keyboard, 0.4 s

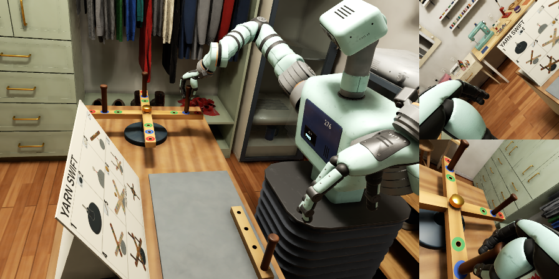R -21 457 1092, 0 100 0, -82 0 58, 12, tips 13 26 104, 20 50 105, 5 51 105. L 199 254 309, 0 100 0, 97 0 24, 81, tips 13 10 103, 18 -89 104, 3 -90 105. Base. Camera 626, 6 50 87, 99 -13 0

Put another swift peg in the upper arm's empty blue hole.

R> f6 w1 z3 thumb 0 -8 2 index 0 3 1 middle 0 4 1
